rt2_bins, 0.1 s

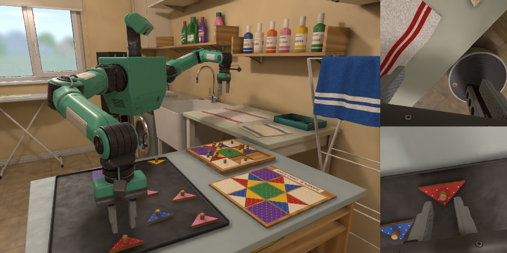R 624 -721 60, -1 0 -100, -56 -83 1, 31. L 406 411 222, 0 0 -100, 0 -100 0, 110. Base. Camera 1021 -1093 439, -48 84 -26, 87 50 -1

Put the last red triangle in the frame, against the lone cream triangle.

0 128 128 126 128 128 128 184 128 128 128 128 128 128 0 128 128 128
